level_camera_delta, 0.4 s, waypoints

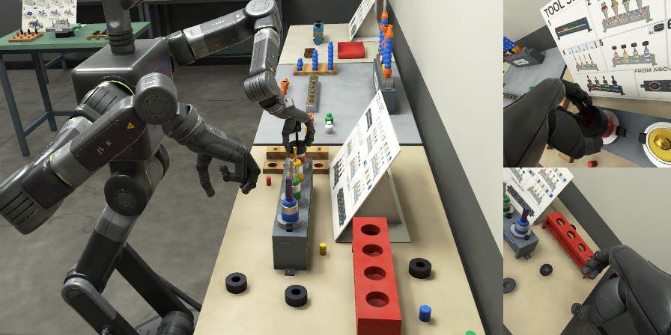R -77 491 867, 0 100 0, 98 0 21, 48, tips 15 15 124, 24 78 125, 6 79 126, -10 41 66, -21 39 60. L 89 663 1398, 0 100 0, -84 0 -55, 50, tips 15 -14 124, 23 -79 125, 6 -79 125, -10 -40 66, -21 -39 59. Base. Camera 832, -3 46 89, 100 7 0

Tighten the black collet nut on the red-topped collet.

R500500500500500500501t500500500i500500500m500500500r500500500l501500500 L500500499500515500480t500492499i501504500m500505499r500500500l500500500 B500500500
